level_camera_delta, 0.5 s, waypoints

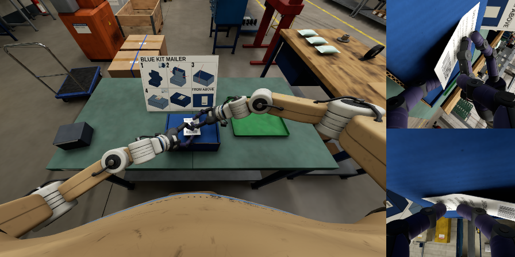R 4 505 380, -70 66 25, -31 3 -95, 12, tips 0 -13 146, 0 15 147. L -7 488 300, 64 49 59, 0 -77 64, 18, tips 0 15 146, 0 -20 147. Base. Head -2 56. Camera 613, 0 83 55, 100 0 0

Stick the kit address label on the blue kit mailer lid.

R500506498499500499504t500495502i500499500 L500498488489501500498t500500500i500503500 B500499500
